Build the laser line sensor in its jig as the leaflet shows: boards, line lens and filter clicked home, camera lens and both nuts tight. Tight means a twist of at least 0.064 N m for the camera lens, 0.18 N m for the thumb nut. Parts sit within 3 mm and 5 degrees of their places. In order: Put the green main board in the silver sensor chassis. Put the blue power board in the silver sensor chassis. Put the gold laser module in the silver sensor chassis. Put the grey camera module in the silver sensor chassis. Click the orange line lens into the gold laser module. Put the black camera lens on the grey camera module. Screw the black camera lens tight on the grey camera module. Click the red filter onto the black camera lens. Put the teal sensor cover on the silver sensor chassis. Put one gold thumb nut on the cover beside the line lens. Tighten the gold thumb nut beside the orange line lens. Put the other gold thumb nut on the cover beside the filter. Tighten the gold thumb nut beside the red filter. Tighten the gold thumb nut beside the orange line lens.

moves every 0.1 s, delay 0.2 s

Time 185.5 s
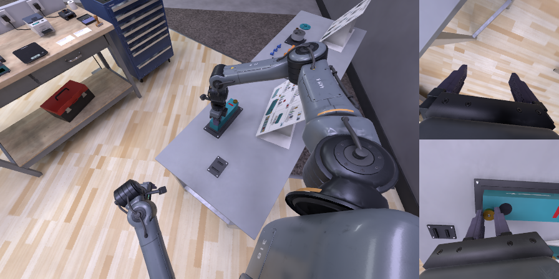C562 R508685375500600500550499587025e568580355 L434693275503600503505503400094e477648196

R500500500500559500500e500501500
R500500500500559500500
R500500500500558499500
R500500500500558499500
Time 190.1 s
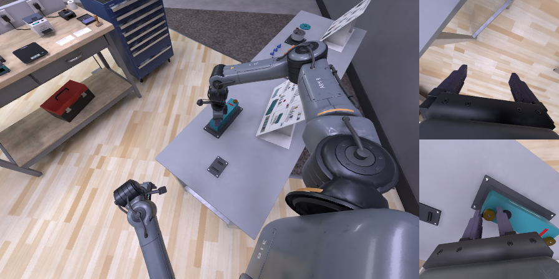C562 R508685375500600501488499599034e568579355 L434693275503600503505503400094e477648196

R500499500500527500500
R500500500500527500500
R500500500500511500500
hold
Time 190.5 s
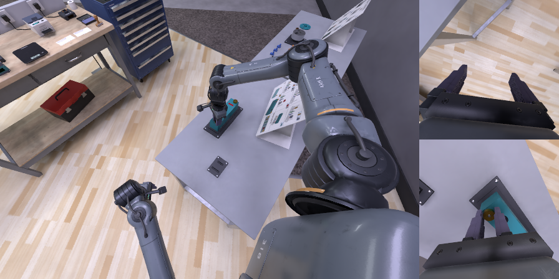C562 R508685375500600501468499595025e568578355 L434693275503600503505503400094e477648196

hold
hold
hold
R500500500500525500500
R500500500500549500500
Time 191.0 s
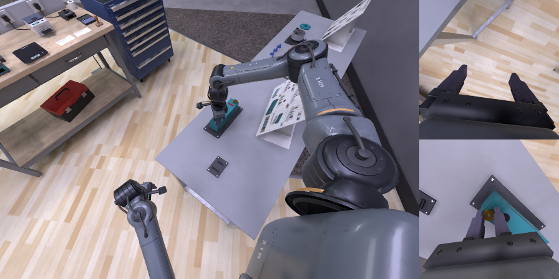C562 R508685375500600501477499597024e568579355 L434693275503600503505503400094e477648196

R501500500500557500500
R500500500500486500500
hold
hold
